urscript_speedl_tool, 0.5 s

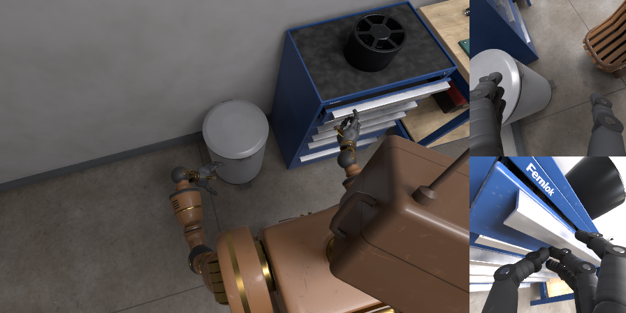R 492 1077 596, 25 24 94, 60 -80 4, 0, tips 0 -6 141, 23 48 147, 0 6 145, -23 2 144. L -123 1203 356, 59 79 17, -16 32 -93, 126, tips 0 75 145, 23 -74 147, 0 -74 147, -23 -74 147. Camera 1975, -3 93 36, 100 3 0

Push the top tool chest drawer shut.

speedl(in_tool([0.025, -0.004, 0.039, 0.00, 0.00, 0.00]), a=5) # right
rq_move(244) # right
set_thumb([0.000, -0.050, 0.031]) # right
set_index([0.000, -0.011, 0.001]) # right
set_middle([0.000, 0.035, 0.016]) # right
set_ring([0.000, 0.029, 0.015]) # right
speedl(in_tool([0.000, 0.000, 0.000, 0.00, 0.00, 0.00]), a=5) # left
rq_move(0) # left
set_thumb([0.000, 0.000, 0.000]) # left
set_index([0.000, 0.000, 0.000]) # left
set_middle([0.000, 0.000, 0.000]) # left
set_ring([0.000, 0.000, 0.000]) # left
